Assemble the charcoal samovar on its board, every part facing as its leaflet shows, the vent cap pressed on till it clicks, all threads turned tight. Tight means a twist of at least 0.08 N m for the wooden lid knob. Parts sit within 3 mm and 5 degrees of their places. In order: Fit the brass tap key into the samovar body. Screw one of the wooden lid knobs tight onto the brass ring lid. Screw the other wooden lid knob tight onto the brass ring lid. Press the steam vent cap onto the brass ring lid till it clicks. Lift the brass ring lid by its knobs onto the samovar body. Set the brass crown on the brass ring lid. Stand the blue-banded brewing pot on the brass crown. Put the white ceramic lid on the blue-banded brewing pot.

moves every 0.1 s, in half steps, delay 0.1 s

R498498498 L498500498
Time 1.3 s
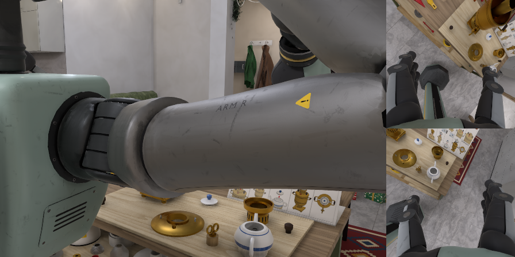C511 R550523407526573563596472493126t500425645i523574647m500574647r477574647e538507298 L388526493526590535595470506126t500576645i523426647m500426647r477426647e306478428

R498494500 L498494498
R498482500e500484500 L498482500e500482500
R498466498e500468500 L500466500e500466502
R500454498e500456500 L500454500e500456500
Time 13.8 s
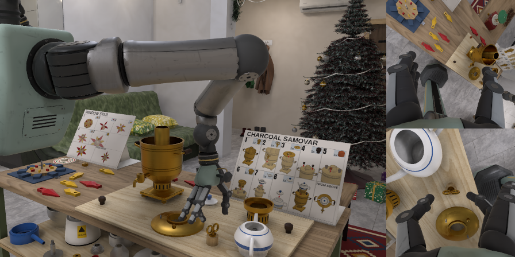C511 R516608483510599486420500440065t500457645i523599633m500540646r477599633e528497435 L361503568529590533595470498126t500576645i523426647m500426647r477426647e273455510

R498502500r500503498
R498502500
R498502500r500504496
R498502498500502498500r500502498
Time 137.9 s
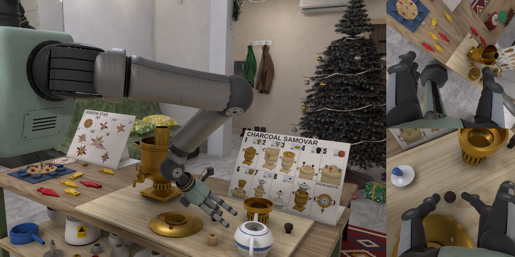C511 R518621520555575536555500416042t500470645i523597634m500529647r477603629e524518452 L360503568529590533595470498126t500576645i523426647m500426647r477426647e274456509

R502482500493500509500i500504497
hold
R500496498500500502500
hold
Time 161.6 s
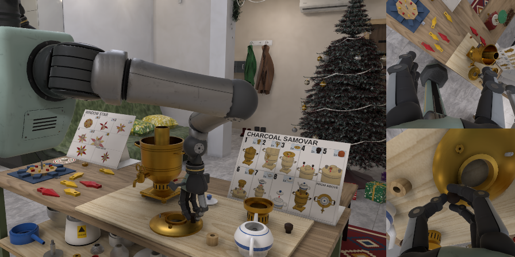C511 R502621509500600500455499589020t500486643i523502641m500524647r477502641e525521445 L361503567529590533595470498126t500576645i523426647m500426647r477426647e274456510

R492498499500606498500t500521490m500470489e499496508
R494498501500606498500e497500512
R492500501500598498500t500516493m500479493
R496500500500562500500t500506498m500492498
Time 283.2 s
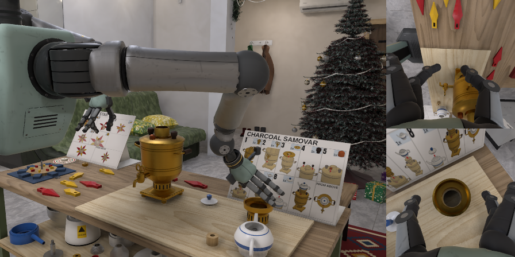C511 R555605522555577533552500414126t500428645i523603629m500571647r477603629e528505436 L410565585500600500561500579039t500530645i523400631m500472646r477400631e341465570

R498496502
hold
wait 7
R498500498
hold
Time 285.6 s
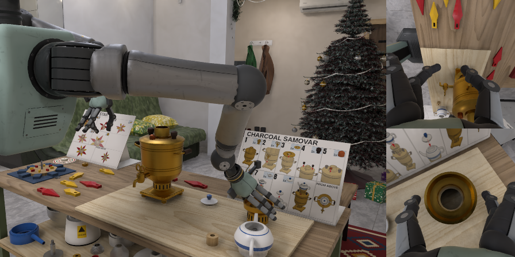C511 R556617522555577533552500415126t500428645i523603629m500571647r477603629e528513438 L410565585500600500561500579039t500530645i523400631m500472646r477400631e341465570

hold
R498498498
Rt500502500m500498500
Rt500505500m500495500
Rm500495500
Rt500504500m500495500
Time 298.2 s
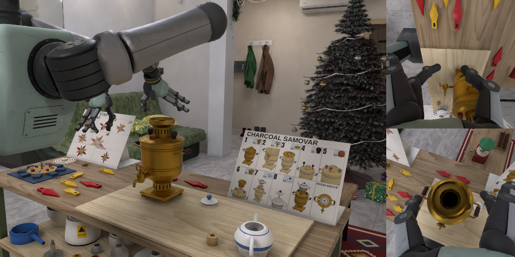C511 R469542573513576563599497484120t500431645i523599632m500568647r477602629e509473473 L410565585500600500561500579039t500530645i523400631m500472646r477400631e341465570

R537486463491532507500i500504496e492478495
R550484450489546509500t500497500e485460493
R562486435485558511500e475440488
R565492423483564513500i500504496e467432483
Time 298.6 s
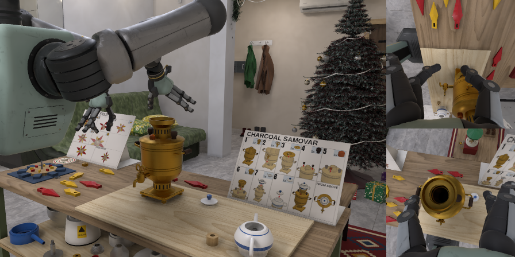C511 R479539565524582553590501457126t500424645i523599633m500574647r477602629e506465471 L410565585500600500561500579039t500530645i523400631m500472646r477400631e341465570

R557504416485564513500e468436479
R548518410487560513500e472446480
R540534407489558513500i500504496e480456478
R536546409491554511500e496480482
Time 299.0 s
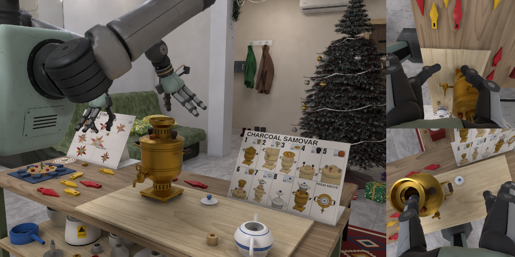C511 R491542546534589529561502421126t500424645i523598633m500574647r477602629e501452465 L409565585500600500561500579039t500530645i523400631m500472646r477400631e341465570

R539556413493552511500e517510485
R545562417495554514500e534530483
R550564424497554514500i500504496e542540479
R556566426497554514500e546546476
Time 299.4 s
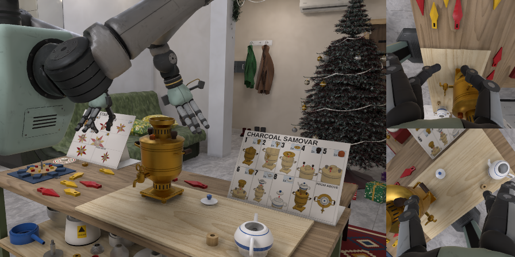C511 R500555528533594510525502403126t500424645i523598633m500574647r477602629e507457460 L410565585500600500561500579039t500530645i523400631m500472646r477400631e341465570

R558566429499554514500e547550470
R558568427499554514500e545554464
R558570427501554512500i500506494
R558568429503554512500
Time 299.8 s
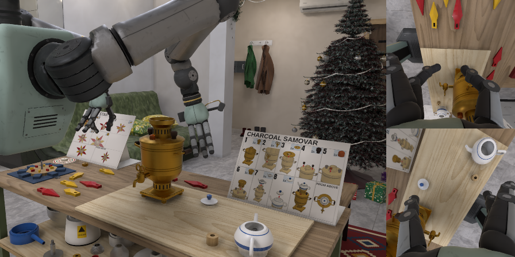C511 R513570512524597497484501401126t500424645i523598633m500574647r477602629e517468451 L410565585500600500561500579039t500530645i523400631m500472646r477400631e341465570

R558568427505554512500i500504496
R558568427507554513500i500504496
R558568429507554511500e532570426
R558568429507554511500i500504496e526576424
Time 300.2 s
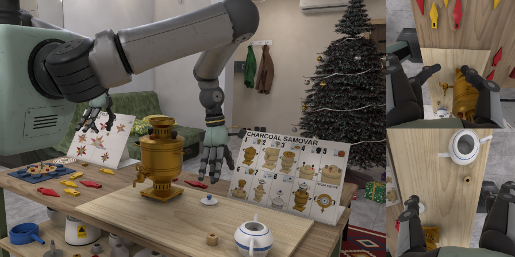C511 R525584499514599493450501414126t500424645i523598633m500574647r477602629e524478439 L410565585500600500561500579039t500530645i523400631m500472646r477400631e341465570

R556566428509552509500e519580419
R554566428511552507500e509570420
R547560436510548505500e501558434
R538548447508540505500i500504496e498546448
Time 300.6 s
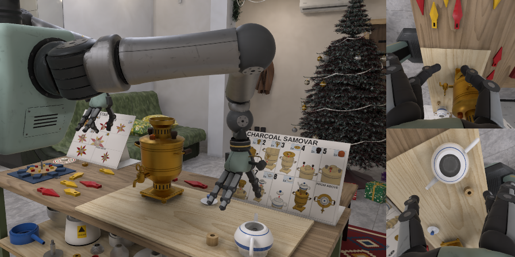C511 R539601482503600497416500445126t500424645i523598633m500574647r477602629e528497417 L410565585500600500561500579039t500530645i523400631m500472646r477400631e341465570

R527532462506528502500
R516520475504518502500
R507508491502508500500
Ri500506494
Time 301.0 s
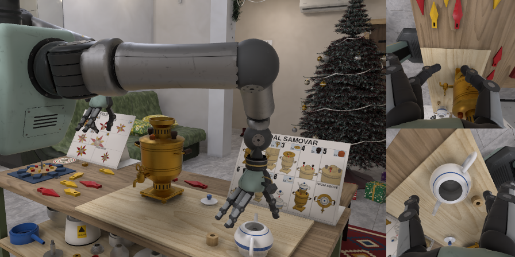C511 R545608474499600500407499462126t500424645i523598633m500574647r477602629e527501412 L410565585500600500561500579039t500530645i523400631m500472646r477400631e341465570

hold
Ri500504496
Ri500504496
hold
Ri500504496
R496496502
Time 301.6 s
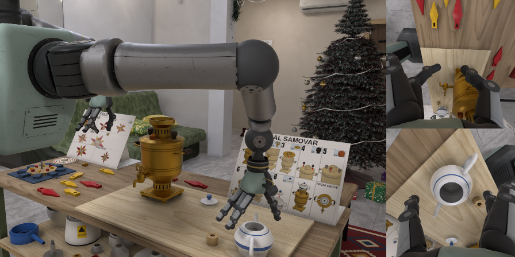C511 R546608474500600500407500462126t500424645i523598633m500574647r477602629e527501411 L410565585500600500561500579039t500530645i523400631m500472646r477400631e341465570

hold
hold
Ri500504496
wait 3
R498498500500502500500i500504496
hold
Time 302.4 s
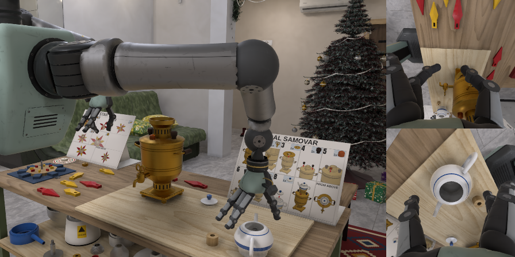C511 R545608475500600500407500462126t500424645i523598633m500574647r477602629e527501412 L410565585500600500561500579039t500530645i523400631m500472646r477400631e341465570

hold
R496502498
R496510498i500504496
R496520498
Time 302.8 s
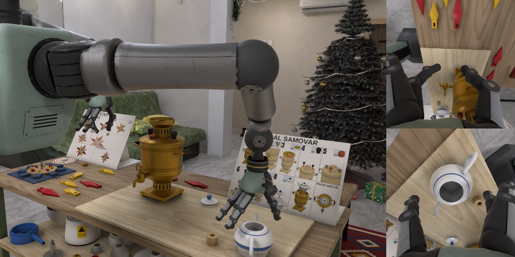C511 R545608475500600500407500463126t500424645i523598633m500574647r477602629e527502412 L410565585500600500561500579039t500530645i523400631m500472646r477400631e341465570

R496526498e503520508
R496532498e501528508
R496532498e503520512
R496526500i500504496
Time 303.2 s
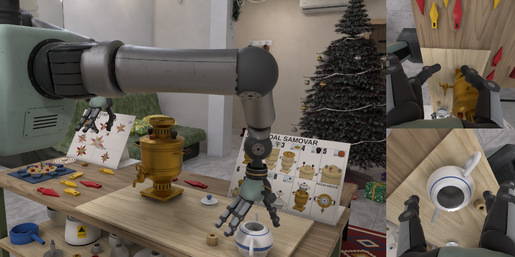C511 R545615474500600500407499463126t500424645i523597634m500574647r477602629e527506413 L410565585500600500561500579039t500530645i523400631m500472646r477400631e341465570

R498522500
R498516500
R498508500
R498502500i500504497
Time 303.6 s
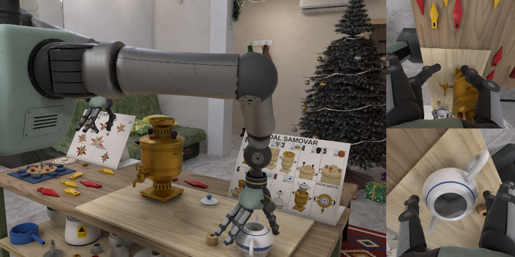C511 R545620474500600500407500463126t500424645i523597634m500574647r477602629e528507415 L410565585500600500561500579039t500530645i523400631m500472646r477400631e341465570

hold
Rt500502500i500505495m500498500
Rt500505500m500495500
hold
Rt500504500m500496500
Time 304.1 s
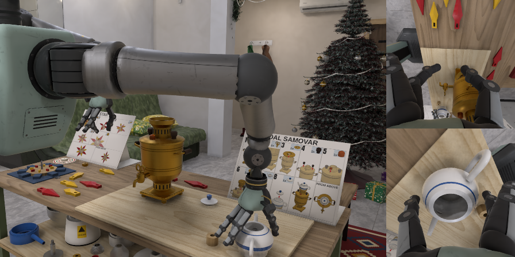C511 R545620474500600500407500463122t500429645i523598633m500569647r477602629e528507415 L410565585500600500561500579039t500530645i523400631m500472646r477400631e341465570

Rt500504500m500496500
Rm500496500
Rt500503499m500496499
Rt500503499m500496499
Rm500496500
Rt500503500m500495500
Rt500504500m500499500
Rt500504500
Rt500507502i500503497m500486502r500498502
Rt500515503i500501500m500471502r500495504
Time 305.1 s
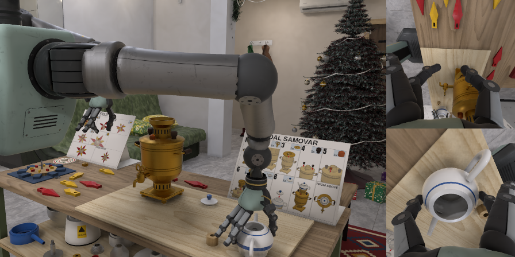C511 R545620474500600500407500463107t500437645i523598633m500562646r477602629e528507415 L410565585500600500561500579039t500530645i523400631m500472646r477400631e341465570

Rt500523503i500497502m500459499r500494505
Rt500523502i500495504m500461499r500494505
Rt500524502i500494505m500461498r500494505
Ri500493505r500494505
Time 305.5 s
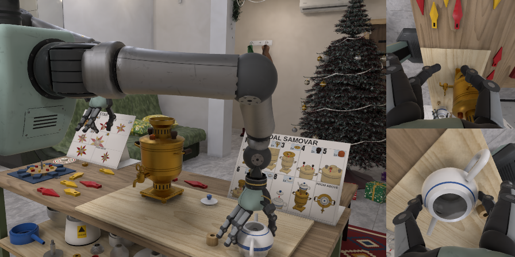C511 R545620474500600500407500463104t500437646i523594637m500559647r477596635e528507415 L410565585500600500561500579039t500530645i523400631m500472646r477400631e341465570

Rt500524501i500495503r500493505
hold
Ri500496502
Ri500494503r500498501
R496490500
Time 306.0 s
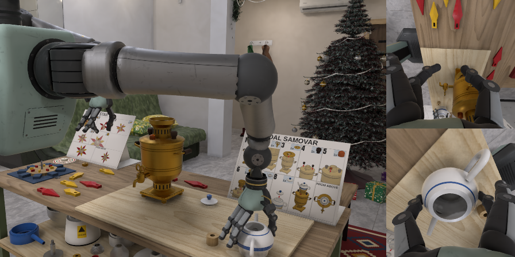C511 R545620474500600500407500463104t500437645i523587641m500559647r477589640e528507415 L410565585500600500561500579039t500530645i523400631m500472646r477400631e341465570

R492478503500498500500i500494503r500497501
R485458511500496498500i500495503r500496502
R478440518500492498500i500495502r500495502
R467418529500488500500r500495503
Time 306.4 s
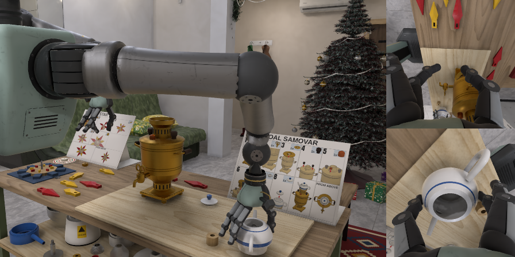C511 R543614476500600500408500461104t500437645i523580644m500559647r477585642e528505413 L410565585500600500561500579039t500530645i523400631m500472646r477400631e341465570

R459406539500486500500r500495502
R454400542500486500500r500495502
R452398544500484500500e502460526
R452398544500484500500e499442538
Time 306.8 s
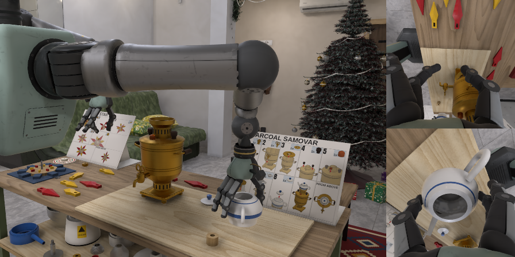C511 R536597483500600500412501453104t500437645i523578645m500559647r477579644e528500414 L410565585500600500561500579039t500530645i523400631m500472646r477400631e341465570

R452400544500484500500e494426544
R452404548500482500500e490420549
R451408554500478500500e487426557
R451420564498472502500e482426571
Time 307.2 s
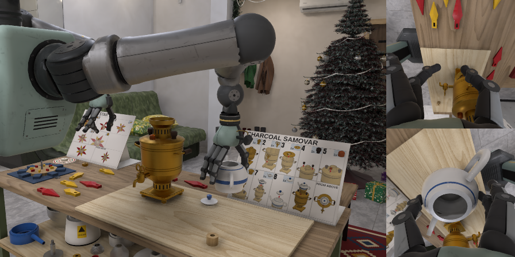C511 R525574494501600501420501440104t500437645i523578645m500559647r477578645e526482424 L410565585500600500561500579039t500530645i523400631m500472646r477400631e341465570

R450430572498468502500e477434578
R449438584500464500500e471438586
R449444588500460500500e463438589
R446446590500458500500e456444591
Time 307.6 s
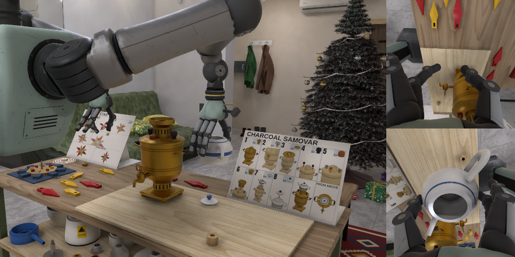C511 R514560511500600500438500422104t500437645i523578645m500559647r477578645e519468442 L410565585500600500561500579039t500530645i523400631m500472646r477400631e341465570

R446446592502456500500e454458591
R446446590502456500500e451466588
R448446590500458500500e443468588
R449448588500460500500e437472587
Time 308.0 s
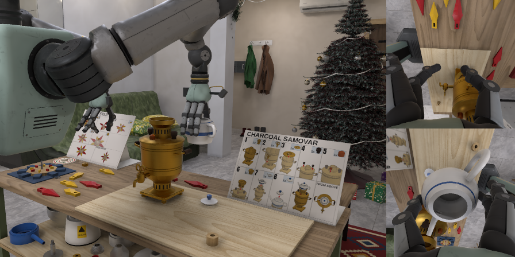C511 R502549531500600500467500406104t500437645i523578645m500559647r477578645e508459460 L410565585500600500561500579039t500530645i523400631m500472646r477400631e341465570

R446446590502458500500e429472584
R445448586502460500500
R443450582502466498500
R446460566502476498500e421482562
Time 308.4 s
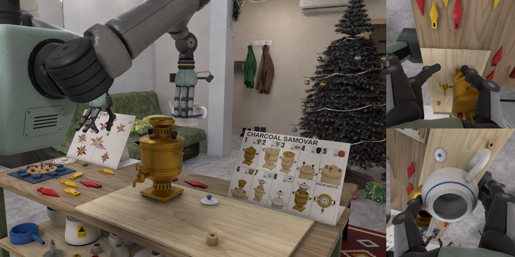C511 R492540548500600500494500400104t500437645i523578645m500559647r477578645e496454473 L410565585500600500561500579039t500530645i523400631m500472646r477400631e341465570

R452470548500486500500e428482544
R462480525
R473488508502502500500
R488496499502504500500
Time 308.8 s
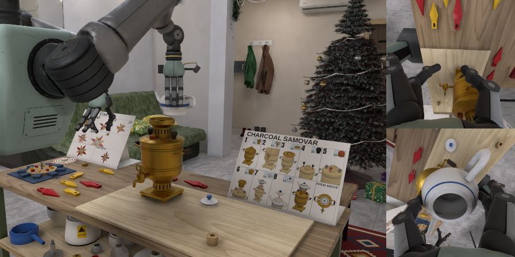C511 R481534560500600499506499400104t500437645i523578645m500559647r477578645e482451483 L409565585500600500561500579039t500530645i523400631m500472646r477400631e341465570

R498498496
hold
hold
hold
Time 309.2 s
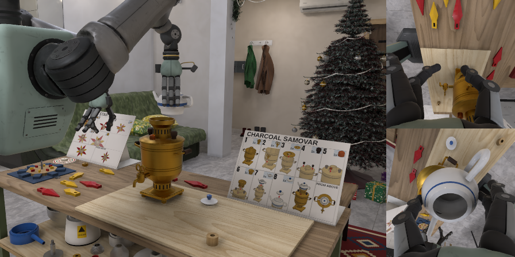C511 R479533560500600500505500400104t500437645i523578645m500559647r477578645e482451483 L410565585500600500561500579039t500530645i523400631m500472646r477400631e341465570

hold
R500498494
R503498492
hold
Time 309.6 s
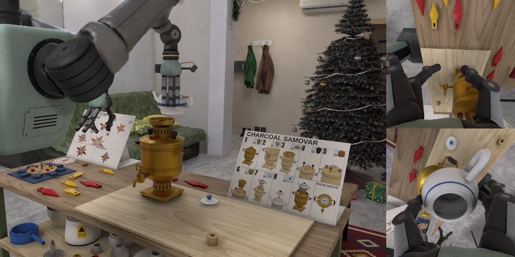C511 R479534560500600500505500400104t500437645i523578645m500559647r477578645e482451483 L409565585500600500561500579039t500530645i523400631m500472646r477400631e341465570

hold
hold
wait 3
R496498502
R489500509
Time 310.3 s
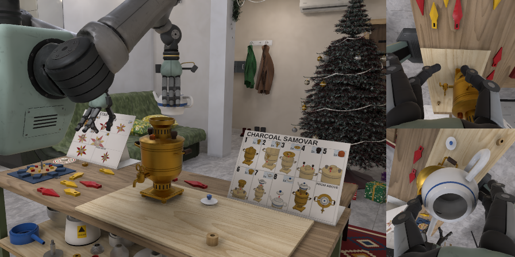C511 R480534560500600500505500400104t500437645i523578645m500559647r477578645e482451483 L410565585500600500561500579039t500530645i523400631m500472646r477400631e341465570

R480502520
R471504532
R465506539500500498500
R462508543
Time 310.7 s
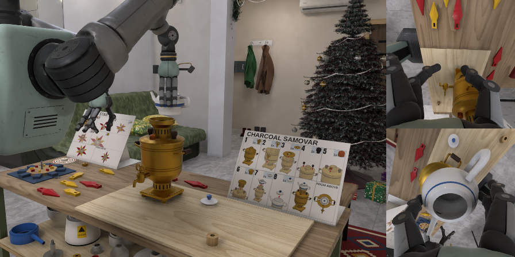C511 R475535566500600500504500400104t500437645i523578645m500559647r477578645e475454490 L410565585500600500561500579039t500530645i523400631m500472646r477400631e341465570

R467510537500502498500
R476514528
R485516517500500500500
R494518505
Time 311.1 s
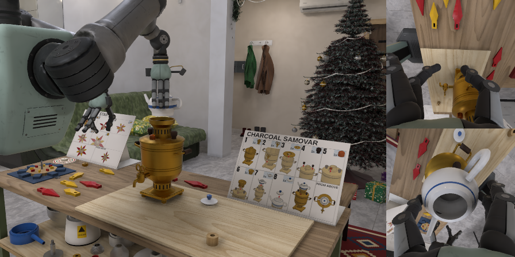C511 R468538574501600499504499400104t500437645i523578645m500559647r477578645e467458497 L409565585500600500561500580039t500530645i523400631m500472646r477400631e341465570

R498520500
R500518496
R500514494
R500512494
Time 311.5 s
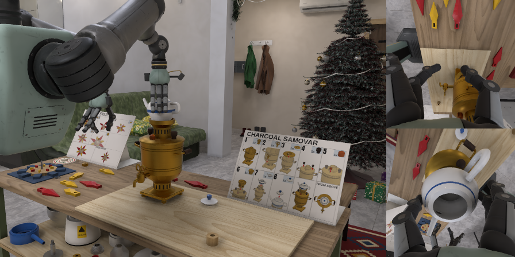C511 R468543575501600499504499400104t500437645i523578645m500559647r477578645e468461498 L410565585500600500561500579039t500530645i523400631m500472646r477400631e341465570

R500506496
R498502496
hold
hold
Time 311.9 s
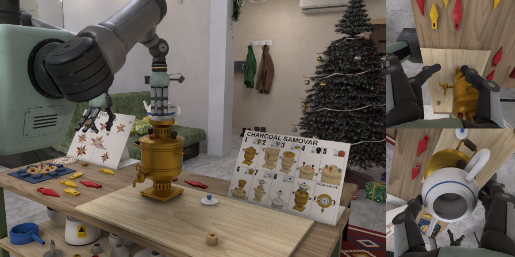C511 R468545575501600499504499400104t500437645i523578645m500559647r477578645e468461498 L409565585500600500561500579039t500530645i523400631m500472646r477400631e341465570

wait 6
R500496496
R500494496
R502490494
R505490492
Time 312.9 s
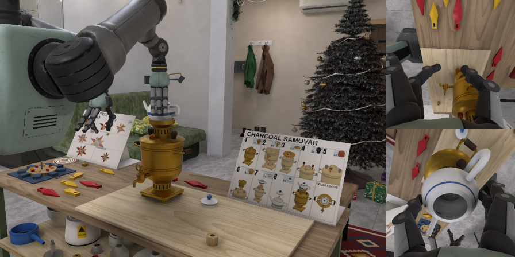C511 R468544575501600499504499400104t500437645i523578645m500559647r477578645e468461498 L409565585500600500561500579039t500530645i523400631m500472646r477400631e341465570

R505496492
R502500494
R502502494
R502502494
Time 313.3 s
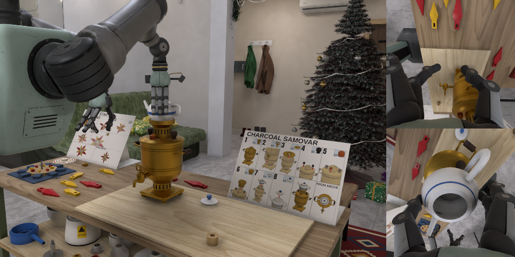C511 R468544575501600499504499400104t500437645i523578645m500559647r477578645e469461498 L409565585500600500561500579039t500530645i523400631m500472646r477400631e341465570

hold
R500498496
hold
hold
hold
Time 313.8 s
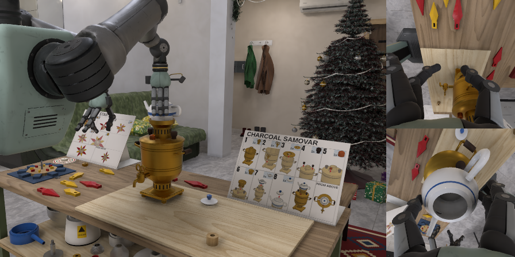C511 R469545575501600499504499400106t500437645i523578645m500560647r477578645e469461498 L409565585500600500561500579039t500530645i523400631m500472646r477400631e341465570

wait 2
Rt500512502m500481501
Rt500501500m500500501
Rt500499500m500501500
R500500496
Rt500499500m500499500
R500498494t500499500m500500501
R500494494t500495501i500502499m500504501r500502499
R500488496t500491501i500512494m500510500r500512494
R500476496t500491500i500517491m500508499r500517491
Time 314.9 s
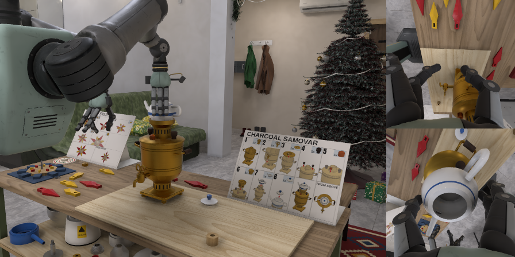C511 R469544574501600499504499400115t500432645i523579644m500564648r477579644e469461498 L409565585500600500561500579039t500530645i523400631m500472646r477400631e341465570

R498464496t500496500i500514492r500516490
R498458496t500500499i500513491r500512491
R499458494t500501500i500509493m500501500r500509493
R500464494i500507494
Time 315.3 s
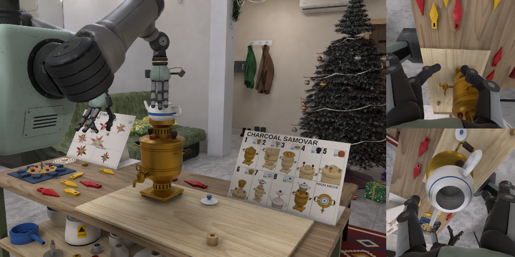C511 R468538575501600499504499400126t500426645i523595635m500571647r477596635e466458497 L409565585500600500561500579039t500530645i523400631m500472646r477400631e341465570

R502472496r500504497
Ri500502498
R500496496i500503497
hold
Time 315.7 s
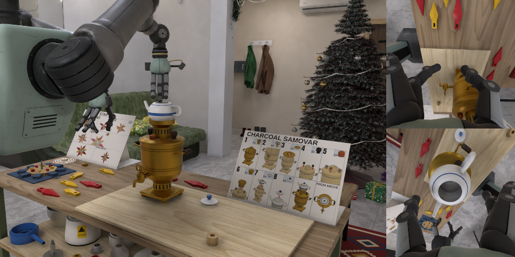C511 R468532575501600499504499400126t500427645i523600632m500572647r477602629e463456497 L409565585500600500561500579039t500530645i523400631m500472646r477400631e341465570

hold
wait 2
R500500494
R503500492
hold
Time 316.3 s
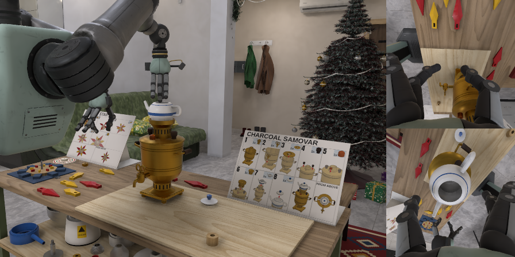C511 R469532574501600499504499400126t500427645i523600632m500572647r477602629e463456497 L409565585500600500561500579039t500530645i523400631m500472646r477400631e341465570

hold
R498500496
hold
hold
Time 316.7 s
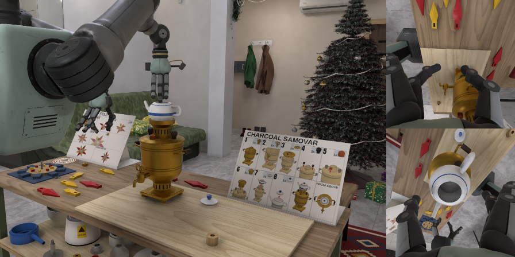C511 R469532574501600499504499400126t500427645i523600631m500572647r477602629e463456497 L409565585500600500561500579039t500530645i523400631m500472646r477400631e341465570

hold
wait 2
R513500493500494496500t500503500i500503498m500497500
R529502492503484490500t500507500m500493500
R551504490505470482500t500509500m500490500
